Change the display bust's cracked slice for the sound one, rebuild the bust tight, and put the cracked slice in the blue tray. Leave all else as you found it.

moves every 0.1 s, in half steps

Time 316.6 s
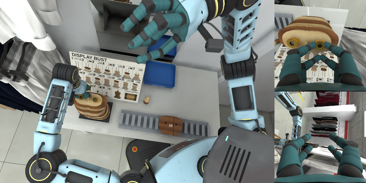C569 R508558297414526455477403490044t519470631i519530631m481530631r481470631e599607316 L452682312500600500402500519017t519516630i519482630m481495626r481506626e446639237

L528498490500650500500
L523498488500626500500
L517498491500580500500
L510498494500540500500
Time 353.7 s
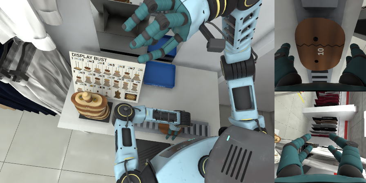C569 R509558297414525455477403490044t519470631i519530631m481530631r481470631e599607316 L578738283500600500487500401112t519580623i519420623m481420622r481580623e503668282

hold
Lt500486506i500513507m500511507r500488507
Lt500490502i500512503m500511504r500490504
Lt500498501i500505501m500510502r500491502
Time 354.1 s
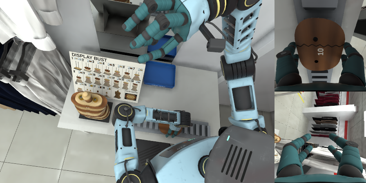C569 R509558297414525455477403490044t519470631i519530631m481530631r481470631e599607316 L578738283500600500487500401112t519565630i519433630m481432630r481567630e503668282

Lt500494502i500506502m500505502r500497501
Lt500484505i500520506m500517505r500484505
Lt500474505i500534507m500531507r500470506
Lt500473505i500538506m500535506r500466506
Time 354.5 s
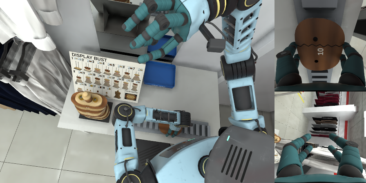C569 R509558297414525455477403490044t519470631i519530631m481530631r481470631e599607316 L578738283500600500487500401112t519563631i519434631m481435631r481564631e503668282

Lm500535505r500467505
Lt500474504m500535505
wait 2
L500486500
L499468502
L498438515
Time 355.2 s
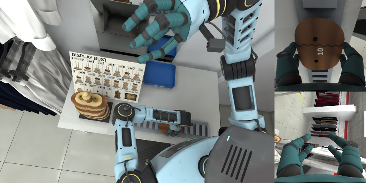C569 R509558297414525455477403490044t519470631i519530631m481530631r481470631e599607316 L578736283500600500487500401112t519563631i519434631m481435631r481563631e503667282

L495418534e483456514
L488414562
L484422587
L481432604
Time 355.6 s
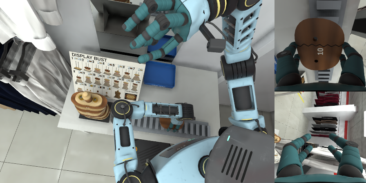C569 R509558297414525455477403490044t519470631i519530631m481530631r481470631e599607316 L576724291500600500487500401112t519563631i519434631m481435631r481563631e501660284

L480436610
L481438613
L481438613
L479438612
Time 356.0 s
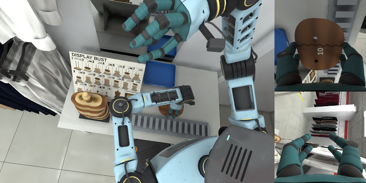C569 R509558297414525455477403490044t519470631i519530631m481530631r481470631e599607316 L573714310500600499486499401112t519563631i519434631m481435631r481563631e501655286

L480440606503502499500
L485456576
hold
hold
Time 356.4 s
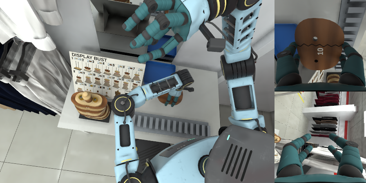C569 R509558297414525455477403490044t519470631i519530631m481530631r481470631e599607316 L571706324500600499486499401112t519562631i519434631m481435631r481563631e503651287

hold
hold
hold
hold
Li500539505m500536505r500469504
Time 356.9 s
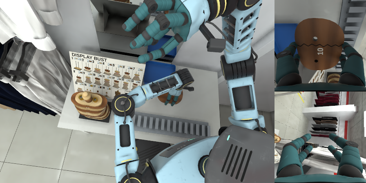C569 R509558297414525455477403490044t519470631i519530631m481530631r481470631e599607316 L571706324500600500486500401112t519562631i519434631m481435631r481563631e503651287

L497498498502498501500 B500500498
L493498496 B501500496
L490498494500496500500e493494501 B501500493
L486498492500496500500 B502499491
